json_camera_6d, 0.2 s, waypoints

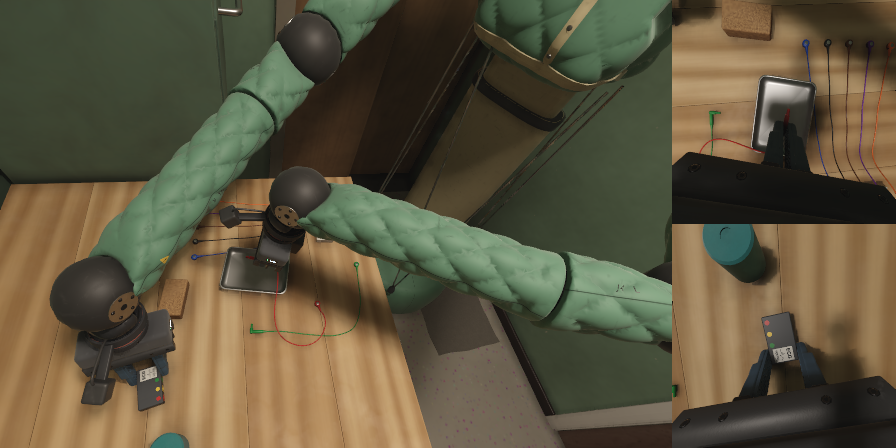R -304 238 528, -9 75 66, -91 20 -36, 34. L -142 65 624, -44 49 75, 9 -81 58, 4. Camera 636, 19 -56 -81
{"right": {"position": [-0.304, 0.238, 0.528], "rotation": [0.396, 0.634, -0.664, -0.914, 0.197, -0.355], "gripper": 0.034}, "left": {"position": [-0.142, 0.065, 0.624], "rotation": [-0.895, -0.321, -0.311, 0.089, -0.810, 0.580], "gripper": 0.004}}

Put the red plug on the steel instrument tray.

{"right": {"position": [-0.304, 0.239, 0.528], "rotation": [0.396, 0.634, -0.665, -0.914, 0.197, -0.355], "gripper": 0.000}, "left": {"position": [-0.142, 0.065, 0.625], "rotation": [-0.894, -0.319, -0.314, 0.087, -0.812, 0.578], "gripper": 0.000}}
